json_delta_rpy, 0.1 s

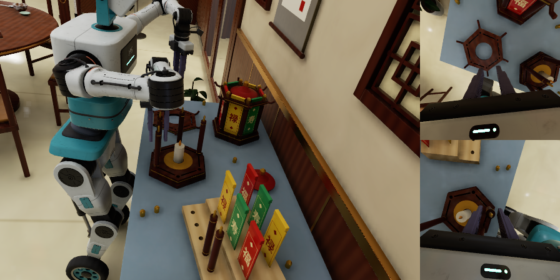R 285 -130 183, 8 -27 -96, -96 -29 0, 42. L 299 250 274, 0 0 -100, 64 -77 0, 35. Base. Camera 431 -1027 834, 4 82 -57, 99 5 15

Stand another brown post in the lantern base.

{"right": {"position": {"x": 0.0, "y": -0.1, "z": 12.0}}}
